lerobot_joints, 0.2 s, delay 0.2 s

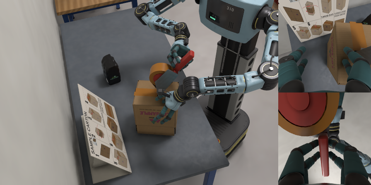R joints 51 40 -70 134 -13 -50 -51, 479 36 1228, 80 61 0, -52 68 -52, 15, tips 18 -18 130, 19 14 130, -19 15 130, -19 -16 130. L joints 77 31 -83 77 86 -52 83, 620 44 1051, 34 -49 -80, -78 -62 4, 95, tips 19 56 131, 19 -55 131, -19 -55 131, -19 57 130. Torso joints 809. Base. Camera 1220 618 2192, -41 -49 -77, -70 71 -7
{"right_j1.pos": 51.5, "right_j2.pos": 40.0, "right_j3.pos": -70.0, "right_j4.pos": 133.9, "right_j5.pos": -13.1, "right_j6.pos": -49.6, "right_j7.pos": -50.7, "right_grip.pos": 14, "right_thumb_x.pos": 18.5, "right_thumb_y.pos": -17.8, "right_thumb_z.pos": 129.8, "right_index_x.pos": 18.6, "right_index_y.pos": 13.5, "right_index_z.pos": 130.0, "right_middle_x.pos": -18.6, "right_middle_y.pos": 15.1, "right_middle_z.pos": 130.4, "right_ring_x.pos": -18.6, "right_ring_y.pos": -16.2, "right_ring_z.pos": 129.9, "left_j1.pos": 77.4, "left_j2.pos": 30.6, "left_j3.pos": -83.4, "left_j4.pos": 77.3, "left_j5.pos": 85.9, "left_j6.pos": -51.8, "left_j7.pos": 83.0, "left_grip.pos": 85, "left_thumb_x.pos": 18.5, "left_thumb_y.pos": 55.5, "left_thumb_z.pos": 131.3, "left_index_x.pos": 18.6, "left_index_y.pos": -55.3, "left_index_z.pos": 131.4, "left_middle_x.pos": -18.6, "left_middle_y.pos": -55.2, "left_middle_z.pos": 131.2, "left_ring_x.pos": -18.6, "left_ring_y.pos": 57.4, "left_ring_z.pos": 130.3, "t1.pos": 808.5, "forward.pos": 0.0, "left.pos": 0.0, "turn_left.pos": 0.0}

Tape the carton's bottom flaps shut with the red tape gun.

{"right_j1.pos": 50.4, "right_j2.pos": 21.7, "right_j3.pos": -81.2, "right_j4.pos": 131.2, "right_j5.pos": -24.5, "right_j6.pos": -65.2, "right_j7.pos": -60.6, "right_grip.pos": 0, "right_thumb_x.pos": 18.9, "right_thumb_y.pos": 6.6, "right_thumb_z.pos": 118.2, "right_index_x.pos": 18.6, "right_index_y.pos": -20.5, "right_index_z.pos": 107.0, "right_middle_x.pos": -18.6, "right_middle_y.pos": -20.8, "right_middle_z.pos": 106.4, "right_ring_x.pos": -19.6, "right_ring_y.pos": 18.8, "right_ring_z.pos": 108.1, "left_j1.pos": 77.1, "left_j2.pos": 30.4, "left_j3.pos": -84.7, "left_j4.pos": 77.7, "left_j5.pos": 83.0, "left_j6.pos": -50.5, "left_j7.pos": 83.9, "left_grip.pos": 85, "left_thumb_x.pos": 18.5, "left_thumb_y.pos": 55.8, "left_thumb_z.pos": 131.3, "left_index_x.pos": 18.6, "left_index_y.pos": -55.7, "left_index_z.pos": 131.3, "left_middle_x.pos": -18.6, "left_middle_y.pos": -55.6, "left_middle_z.pos": 131.2, "left_ring_x.pos": -18.6, "left_ring_y.pos": 40.5, "left_ring_z.pos": 134.0, "t1.pos": 807.7, "forward.pos": 0.1, "left.pos": 0.1, "turn_left.pos": 0.0}
